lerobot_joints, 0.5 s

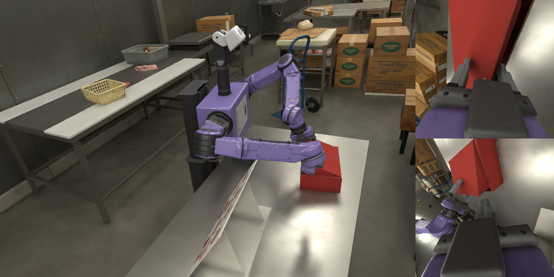R joints 154 65 20 100 1 -84 37, 468 -283 194, -3 71 -70, -15 -70 -70, 0. L joints 122 2 66 101 -64 -78 30, 463 -73 116, 41 1 -91, -91 -4 -41, 63. Torso joints 676. Base. Camera 494 -1271 883, -35 80 -49, 93 34 -12
{"right_j1.pos": 154.3, "right_j2.pos": 65.5, "right_j3.pos": 20.0, "right_j4.pos": 100.4, "right_j5.pos": 1.3, "right_j6.pos": -84.5, "right_j7.pos": 37.5, "right_grip.pos": 0, "left_j1.pos": 122.1, "left_j2.pos": 2.1, "left_j3.pos": 65.5, "left_j4.pos": 100.7, "left_j5.pos": -64.4, "left_j6.pos": -77.6, "left_j7.pos": 30.2, "left_grip.pos": 67, "t1.pos": 675.7, "forward.pos": 0.0, "left.pos": 0.0, "turn_left.pos": 0.0}

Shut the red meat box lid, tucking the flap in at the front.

{"right_j1.pos": 154.1, "right_j2.pos": 65.4, "right_j3.pos": 20.1, "right_j4.pos": 100.2, "right_j5.pos": 1.3, "right_j6.pos": -84.5, "right_j7.pos": 37.4, "right_grip.pos": 0, "left_j1.pos": 122.4, "left_j2.pos": 1.9, "left_j3.pos": 65.1, "left_j4.pos": 101.6, "left_j5.pos": -65.9, "left_j6.pos": -76.8, "left_j7.pos": 31.0, "left_grip.pos": 66, "t1.pos": 675.7, "forward.pos": -0.1, "left.pos": 0.0, "turn_left.pos": 0.0}
